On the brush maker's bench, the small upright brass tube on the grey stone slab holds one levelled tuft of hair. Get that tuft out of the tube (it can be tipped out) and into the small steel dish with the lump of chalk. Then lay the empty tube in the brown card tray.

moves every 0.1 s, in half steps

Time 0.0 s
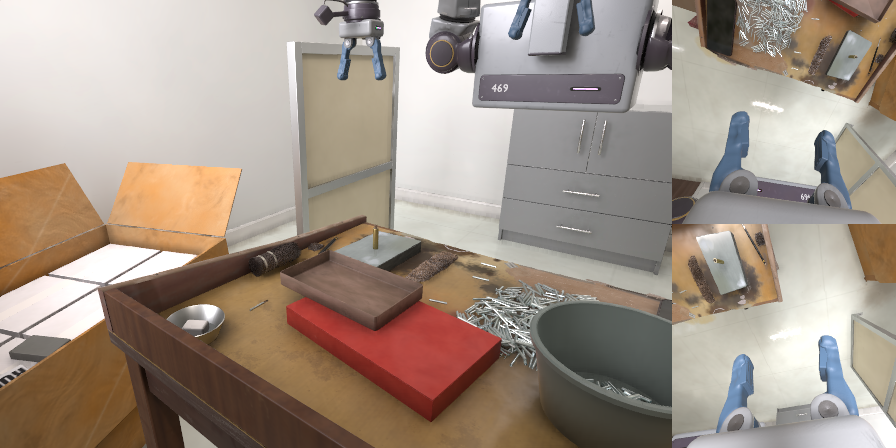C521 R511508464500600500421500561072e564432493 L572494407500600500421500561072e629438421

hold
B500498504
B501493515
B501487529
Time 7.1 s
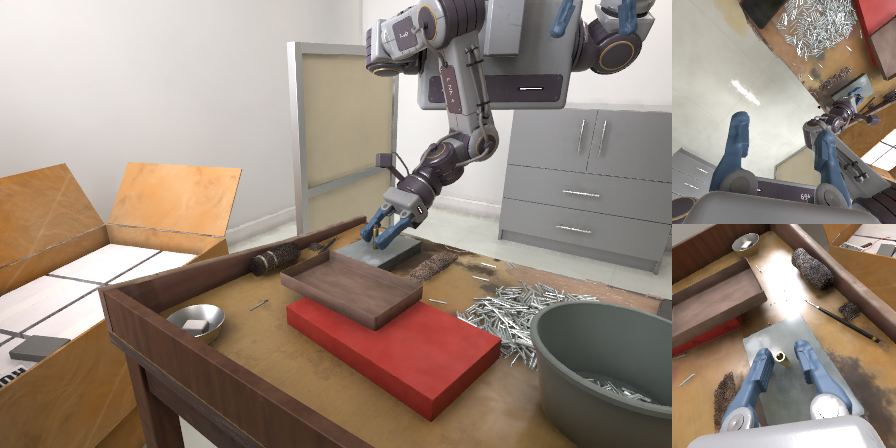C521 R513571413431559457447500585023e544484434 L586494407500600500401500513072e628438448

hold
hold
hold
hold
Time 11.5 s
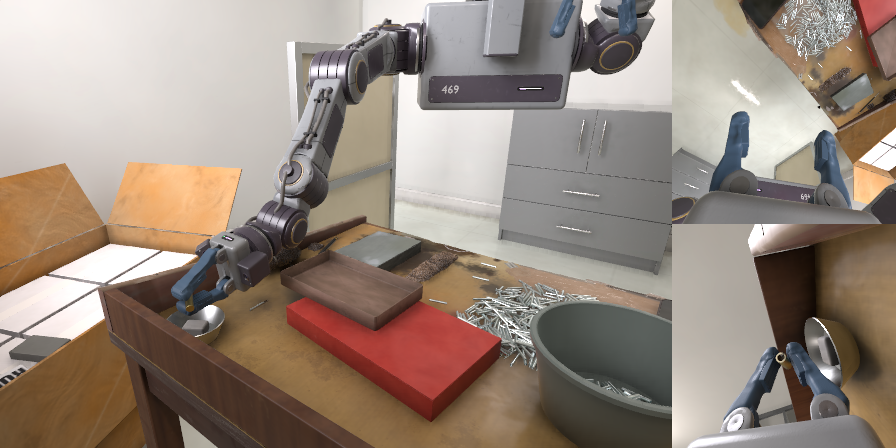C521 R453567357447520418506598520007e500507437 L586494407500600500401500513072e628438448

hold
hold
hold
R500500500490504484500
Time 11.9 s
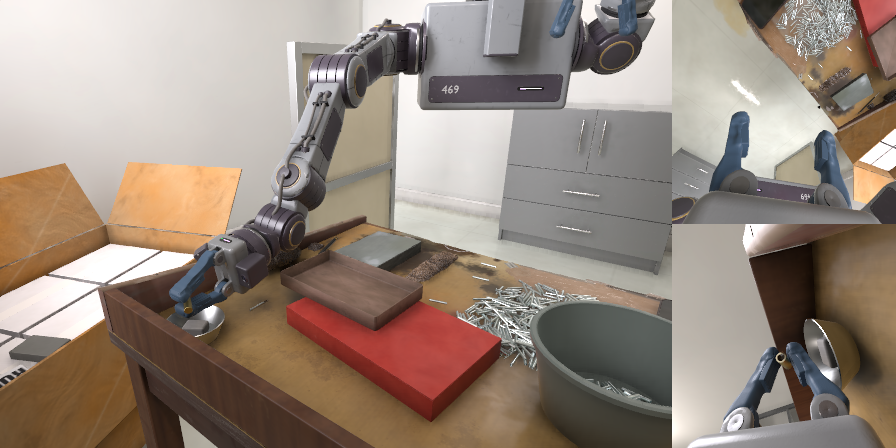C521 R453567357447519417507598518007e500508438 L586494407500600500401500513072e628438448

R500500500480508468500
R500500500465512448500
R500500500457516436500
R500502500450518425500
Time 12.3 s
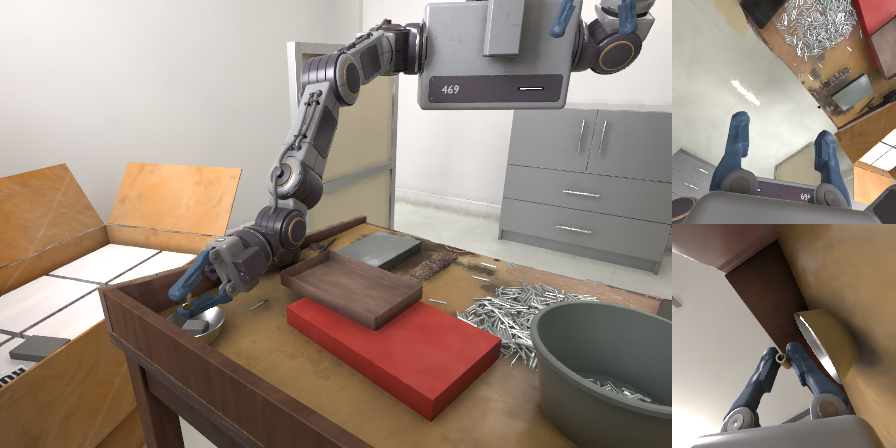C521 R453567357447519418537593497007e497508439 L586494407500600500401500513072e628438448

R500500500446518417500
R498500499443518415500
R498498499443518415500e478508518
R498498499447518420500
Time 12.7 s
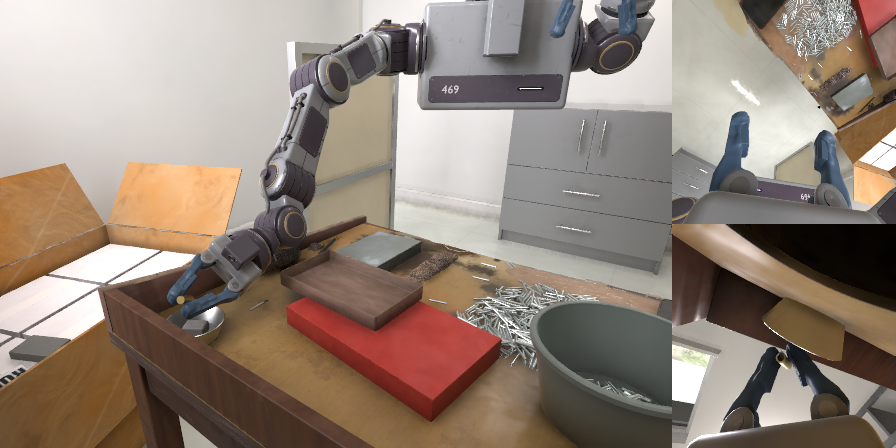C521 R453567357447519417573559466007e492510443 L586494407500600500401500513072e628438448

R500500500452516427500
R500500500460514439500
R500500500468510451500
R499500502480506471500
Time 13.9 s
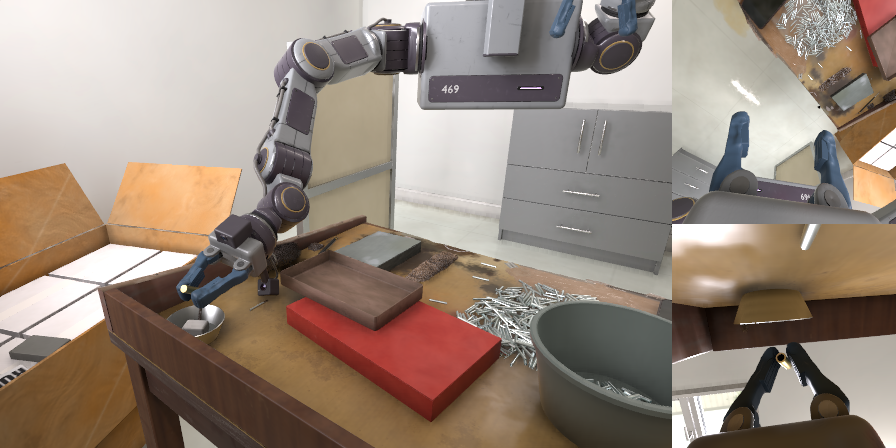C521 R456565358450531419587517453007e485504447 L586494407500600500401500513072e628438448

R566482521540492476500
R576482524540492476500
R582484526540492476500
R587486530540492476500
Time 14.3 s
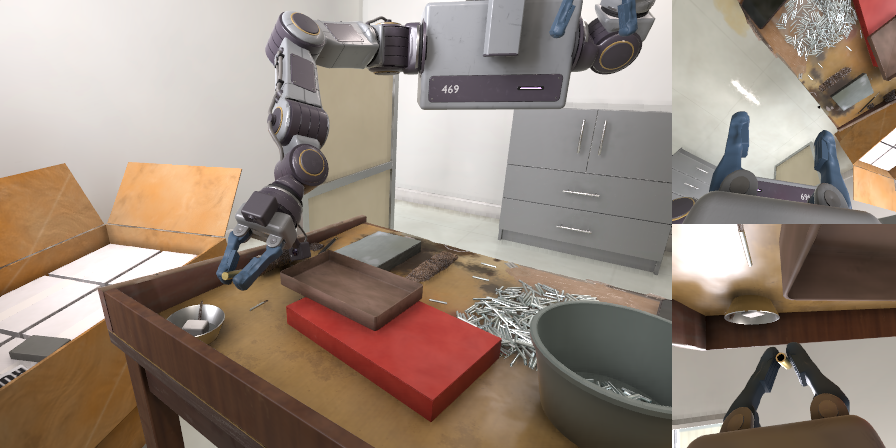C521 R469562362461557428591514462007e482493449 L586494407500600500401500513072e628438448

R588490531542492477500
R590496532542492477500
R591500531543492476500
R590506532543492476500
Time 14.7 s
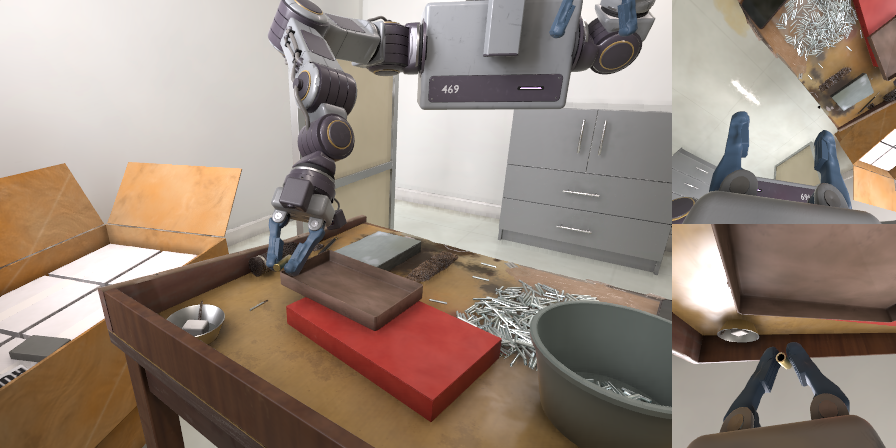C521 R484561368473577442595510469007e483487448 L586494407500600500401500513072e628438448

R585510531543492476500
R578518528542492477500
R569524526540492476500
R559532523539494478500
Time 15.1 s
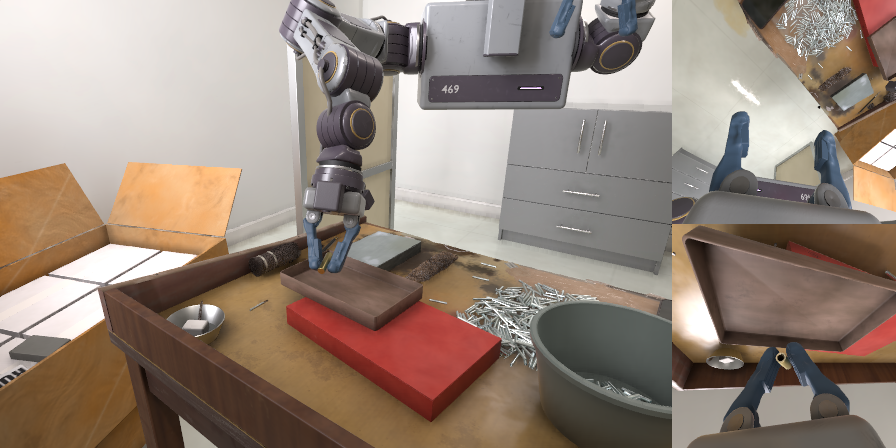C521 R497564372486591460597504475007e489485443 L586494407500600500401500513072e628438448

R549536519535494480500
R533536514526496485500
R521536509
R509524505
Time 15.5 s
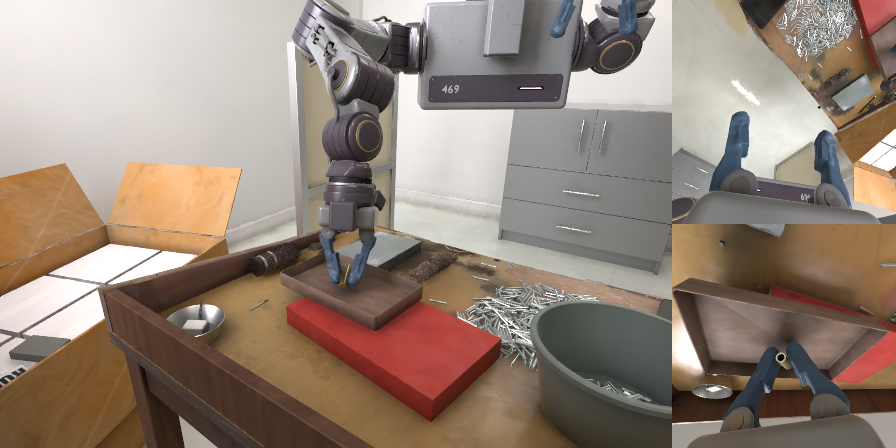C521 R502570375494596473597499478007e494489439 L586494407500600500401500513072e628438448

hold
R501504498
hold
hold
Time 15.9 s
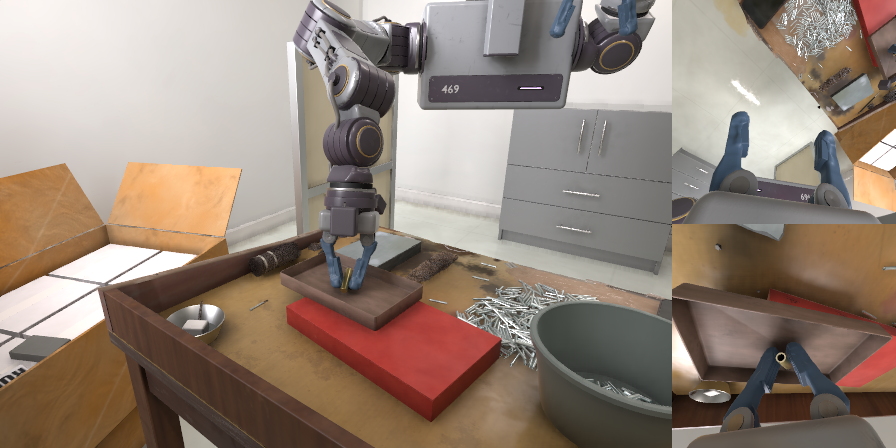C521 R502571375495596473597499478007e495490439 L586494407500600500401500513072e628438448

hold
R500500500500500500515
hold
hold
hold
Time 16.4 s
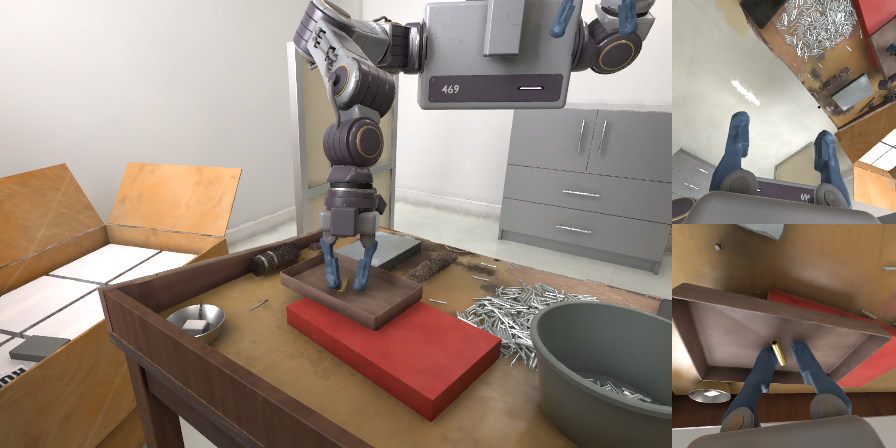C521 R502571375495596473597499478021e495490439 L586494407500600500401500513072e628438448

hold
hold
R499490502
R500472503
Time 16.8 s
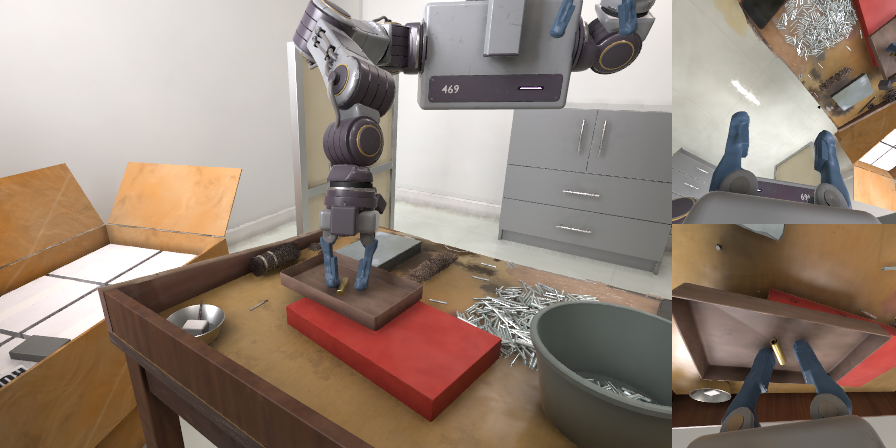C521 R502571375495596473597499478022e495489439 L586494407500600500401500513072e628438448

R502448504500500500517
R502426507
R503412513500500500532
R503408521
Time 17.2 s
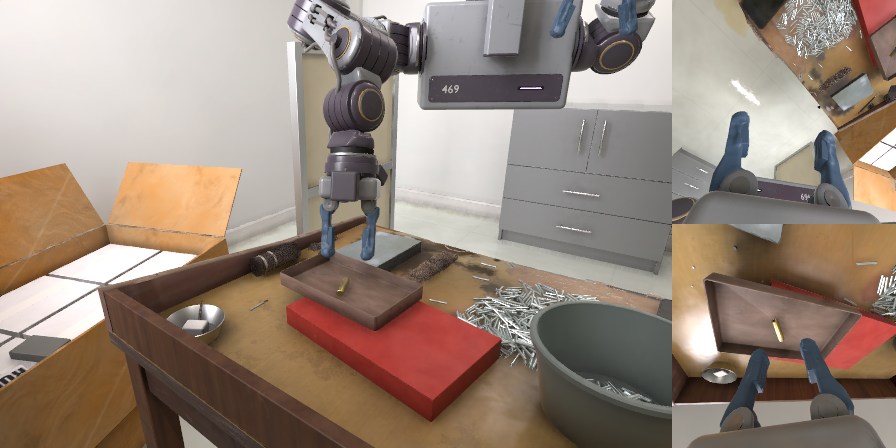C521 R503559376495596473597499478040e493483441 L586494407500600500401500513072e628438448

R504416524500500500520
R503432521
R503454515
R502474510
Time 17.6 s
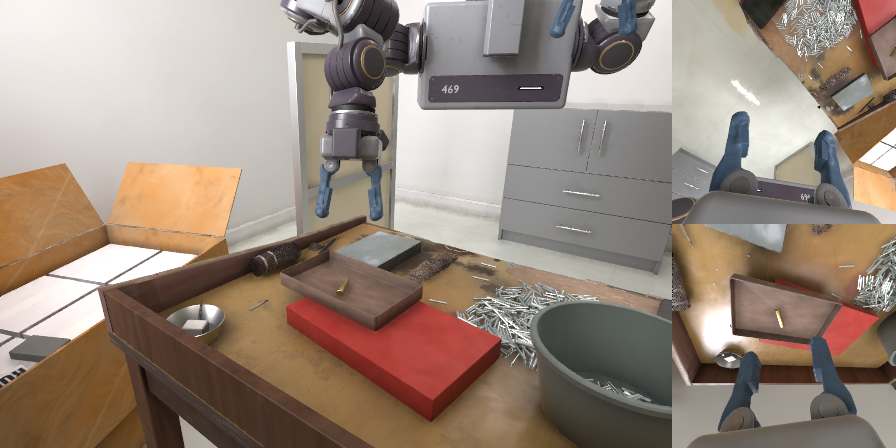C521 R503548379495596472597499478055e490476445 L586494407500600500401500513072e628438448

hold
hold
R500500500
hold
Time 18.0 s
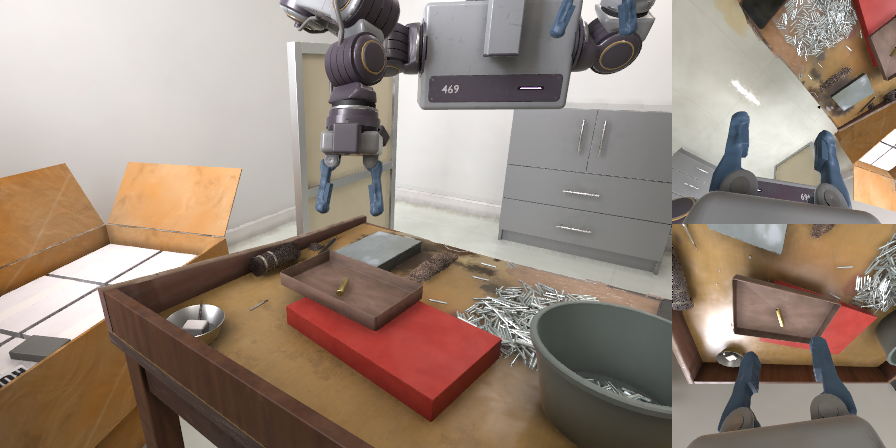C521 R503547380495596473597499478055e489475446 L586494407500600500401500513072e628438448

hold
hold
hold
hold
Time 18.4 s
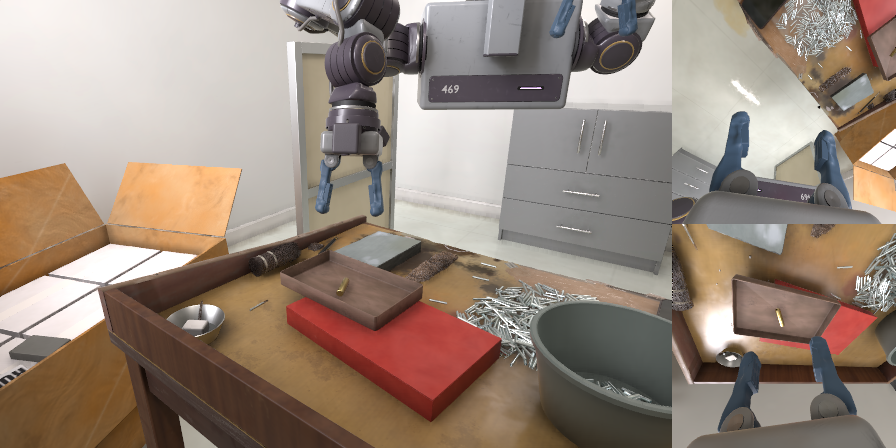C521 R503547380495596473597499478055e489475446 L586494407500600500401500513072e628438448

done
